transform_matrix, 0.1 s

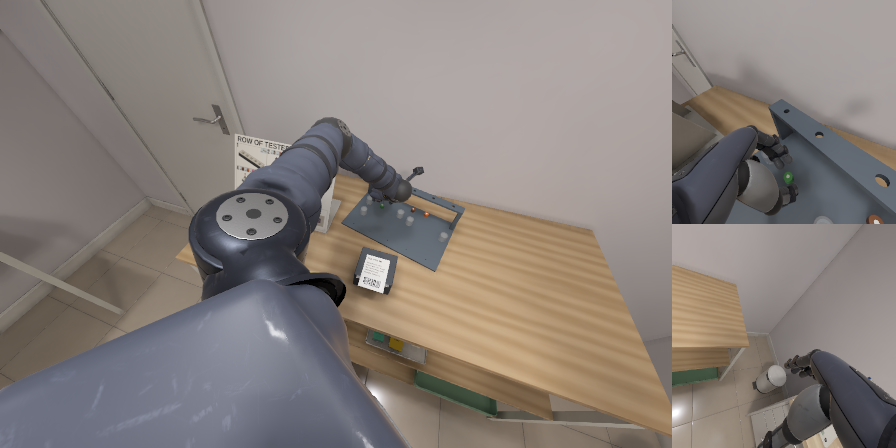R 351 -437 525, 0 0 -100, 100 0 0, 96, tips 15 -12 123, 21 106 124, 4 106 125, -13 107 122, -28 104 102. L 574 565 69, 39 7 -92, 17 -99 -1, 25, tips 15 -27 124, 23 -67 125, 6 -67 125, -10 -40 66, -22 -40 59. Base. Head 63 51. Camera 85 68 724, 29 56 -77, 89 -46 0
right matrix: 0.000 1.000 -0.001 0.351 1.000 0.000 0.001 -0.437 0.001 -0.001 -1.000 0.525; gripper: 0.096; thumb: 0.015 -0.012 0.123; index: 0.021 0.106 0.124; middle: 0.004 0.106 0.125; ring: -0.013 0.107 0.122; little: -0.028 0.104 0.102
left matrix: 0.905 0.169 0.391 0.574 0.152 -0.986 0.074 0.565 0.398 -0.008 -0.917 0.069; gripper: 0.025; thumb: 0.015 -0.027 0.124; index: 0.023 -0.067 0.125; middle: 0.006 -0.067 0.125; ring: -0.010 -0.040 0.066; little: -0.022 -0.040 0.059
base: 0.000 0.000 0.000
head: 1.094 0.886

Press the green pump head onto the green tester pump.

right matrix: 0.000 1.000 0.000 0.351 1.000 0.000 0.001 -0.437 0.001 0.000 -1.000 0.525
left matrix: 0.986 0.054 0.156 0.571 0.052 -0.998 0.016 0.573 0.157 -0.008 -0.988 0.074; middle: 0.007 -0.067 0.125; little: -0.021 -0.040 0.060
head: 1.092 0.885
